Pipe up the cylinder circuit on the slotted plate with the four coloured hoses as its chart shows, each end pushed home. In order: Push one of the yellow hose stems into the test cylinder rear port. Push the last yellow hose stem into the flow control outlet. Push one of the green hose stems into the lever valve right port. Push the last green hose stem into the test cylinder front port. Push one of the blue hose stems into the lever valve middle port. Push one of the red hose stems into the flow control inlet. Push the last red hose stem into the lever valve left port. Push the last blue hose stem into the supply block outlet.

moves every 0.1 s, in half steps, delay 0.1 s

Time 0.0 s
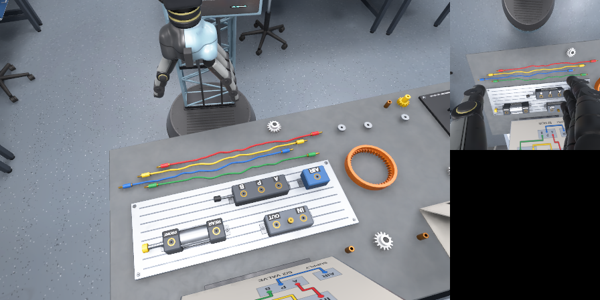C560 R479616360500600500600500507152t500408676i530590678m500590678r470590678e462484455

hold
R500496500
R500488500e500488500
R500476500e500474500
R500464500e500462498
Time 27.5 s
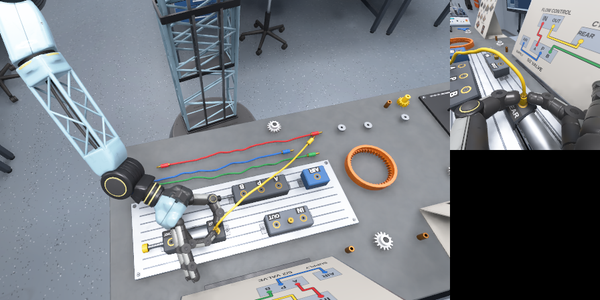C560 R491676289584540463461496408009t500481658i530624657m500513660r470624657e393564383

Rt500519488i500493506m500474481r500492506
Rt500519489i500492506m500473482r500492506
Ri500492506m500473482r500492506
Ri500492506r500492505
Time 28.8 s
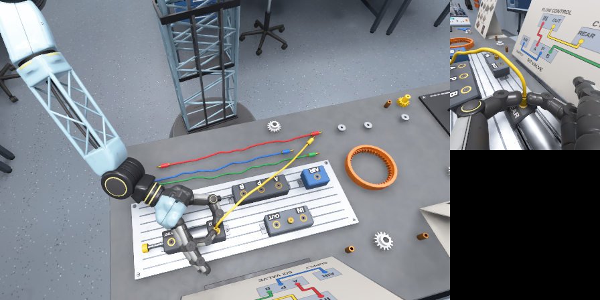C560 R491676289584540462461496408005t500483657i530600674m500512659r470597676e393564383

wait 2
R500496500i500497501r500499500
R500494500
hold
R500494500t500518488r500498500
hold
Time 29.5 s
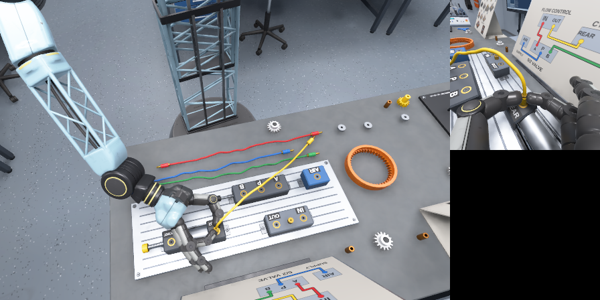C560 R491675289584540462461496408005t500483658i530595676m500512659r470596676e393564383

hold
R500496500t500510494m500485491r500501500
R500498500t500501500m500499500
Rt500499500m500499500
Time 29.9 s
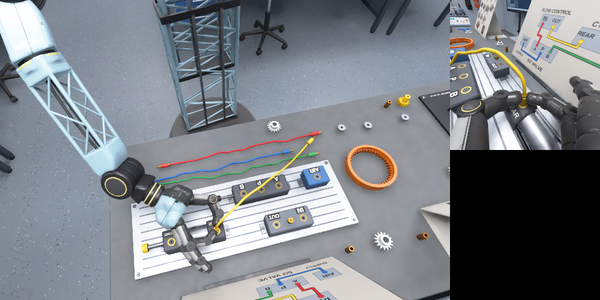C560 R491675289584540462461496408005t500483658i530595676m500512660r470594676e393564383

Rm500500499
Rt500500499m500500499
R500500502t500499499m500501499
R491496506t500496499i500502499m500505499r500502499
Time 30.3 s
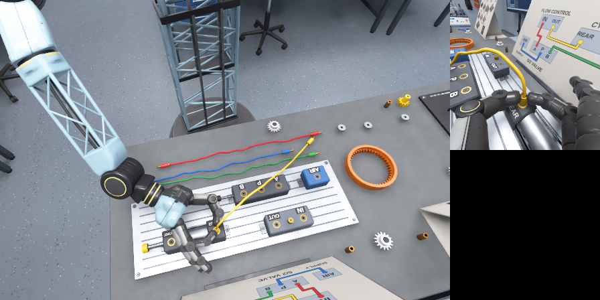C560 R491675289584540462461496408009t500481658i530595676m500514660r470595676e393564383

R482490510t500491499i500515492m500510499r500515492
R474482513t500493500i500517491m500509500r500517491
R474476511t500497501i500516490m500505501r500516490
R477470509i500515489r500515489
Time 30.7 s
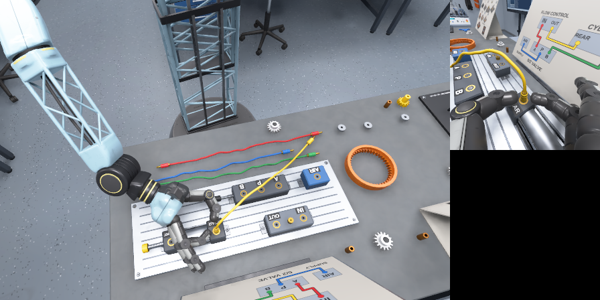C560 R488673291584540462461496408023t500475657i530606670m500521659r470607670e391561385

R487468507t500501500i500513490r500513490
R493478503t500501500
R498492502i500505496
Rr500501499
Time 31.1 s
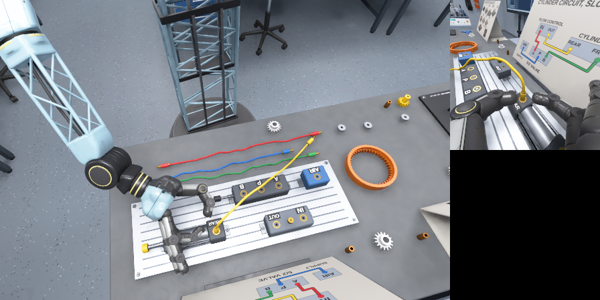C560 R484667292584540462461496408025t500475658i530623658m500523660r470624658e388556388

hold
R501500504
R505500527501506504500r500502498
R512500551502514510500
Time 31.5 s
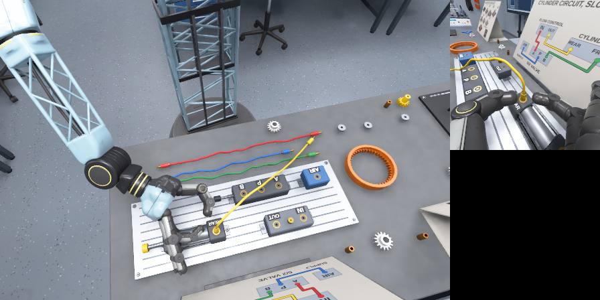C560 R485667293583540462460496408025t500475658i530624657m500523660r470623659e387555390

R516498562505522513500
R520502561507526513500e446538580
R523504557507524515500e448566588
R525504554509522515500
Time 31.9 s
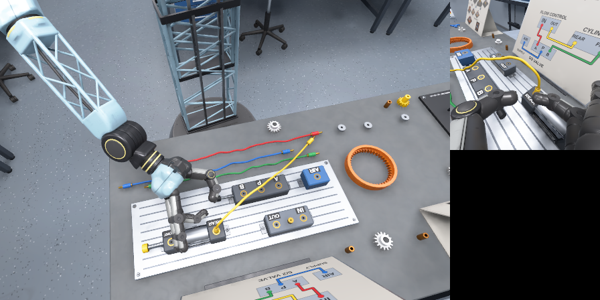C560 R488668304574548452448495415024t500475658i530624657m500523660r470623659e378559402

R524502550509522513500e467610592
R528500550509524513500e485614580
R532506549511526514500e499602557
R538508550511528516500e513582524
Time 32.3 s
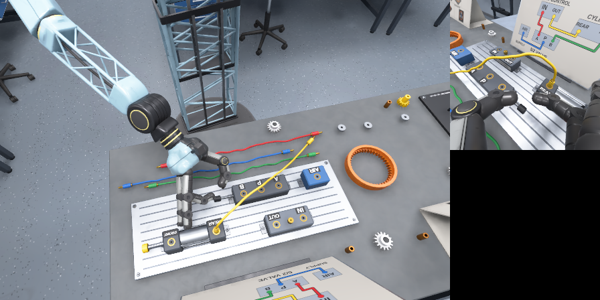C560 R493668315560558444435494424024t500475658i530624657m500523660r470623659e371582421

R543508553513532516500e524566495
R547510552513534516500e534566477
R551512551515532515500e543550449
R552512549517532513500e551520415
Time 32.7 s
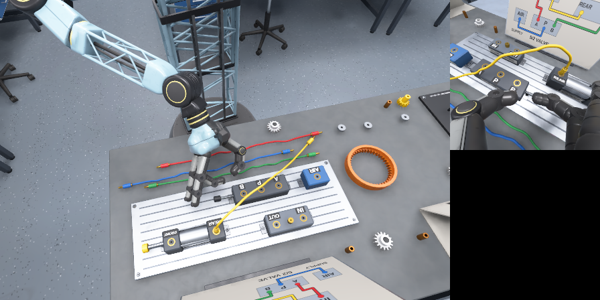C560 R501670326539569439420493440024t500475658i530624657m500523660r470623659e375598423

R552514545517532513500e558496389
R553514543516530511500e568482377
R553512541518528511500e577492385
R552512537518528511500e585500392
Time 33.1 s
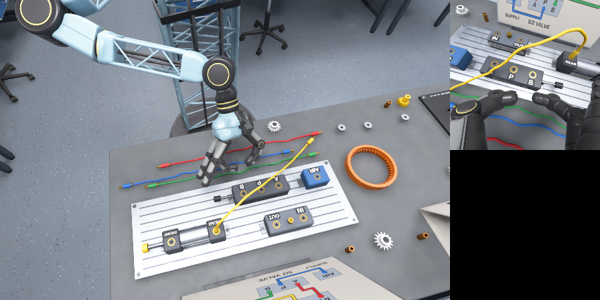C560 R512673337518579441408492462024t500475658i530624657m500523660r470623659e390600398

R552514537518528509500e593490392
R554516534518530509500e601478389
R557514534520530508500e611470391
R560514535522530508500e617468398
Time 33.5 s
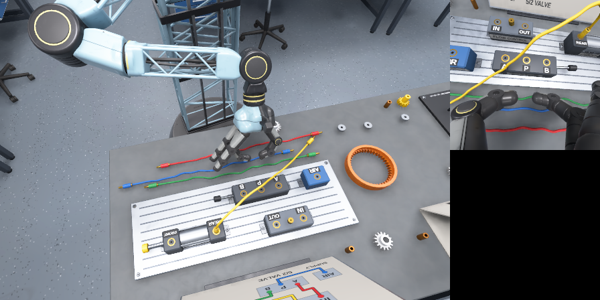C560 R521675344504586449403491479024t500475658i530624657m500523660r470623659e404598382

R562514535522532506500e617466408
R563514532521532504500e615466421
R563512531521532502500e609460432
R565512528523532502500e600472446
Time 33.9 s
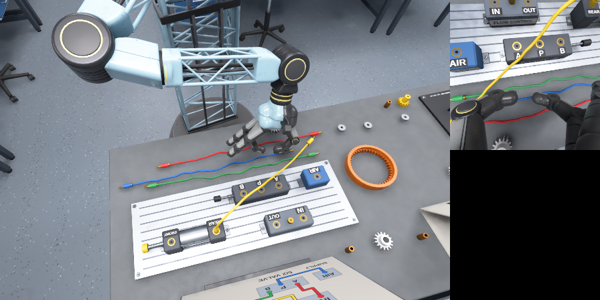C560 R533678351490592463401489501024t500475658i530624657m500523660r470623659e427592364

R564512526522532500500e590480458
R564514526522532498500e575490469
R562512525522532496500e564506482
R562514527522532496500e560504484
